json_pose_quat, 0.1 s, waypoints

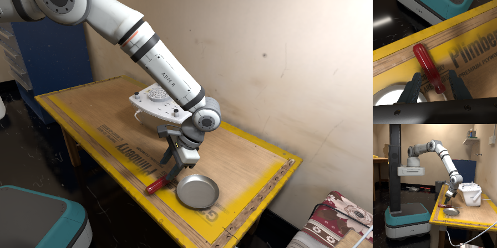R 212 -560 64, -4 44 -90, 78 57 25, 47. Base. Camera -262 -711 528, 83 18 -52, 23 -97 4
{"arm": {"position": [0.212, -0.560, 0.064], "rotation": [0.117, -0.419, -0.879, -0.196], "gripper": 0.047}, "base": [0.000, 0.000, 0.000]}

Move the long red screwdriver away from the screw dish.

{"arm": {"position": [0.216, -0.559, 0.061], "rotation": [0.158, -0.349, -0.911, -0.153]}}
